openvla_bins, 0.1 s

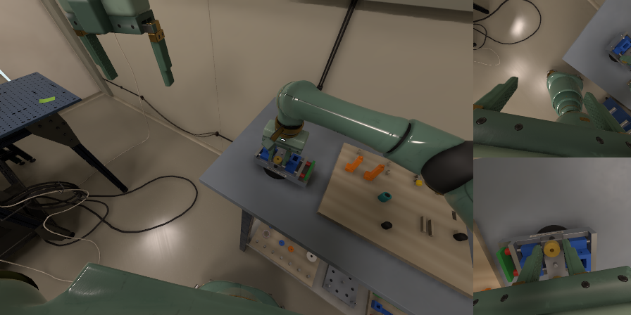R 131 3 539, 0 62 78, -88 -38 30, 34. L -186 -157 323, 0 62 78, 98 15 -12, 110. Base. Camera 514, 0 -62 -78

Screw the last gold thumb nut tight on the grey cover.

128 128 128 127 108 103 79 128 128 128 128 128 128 255 128 128 128
